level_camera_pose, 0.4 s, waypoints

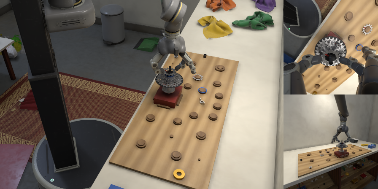R 115 759 1082, 0 100 5, 96 -2 27, 47, tips 0 -36 159, 30 100 174, 0 34 162, -30 100 174. Base. Camera 924, 0 64 77, 100 1 0
R529690521500600505596498527047t500500500i500500500m500500500r500500500 B500500500

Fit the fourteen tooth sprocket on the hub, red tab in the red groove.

R529692520500600506596498527032t500503499m500496499
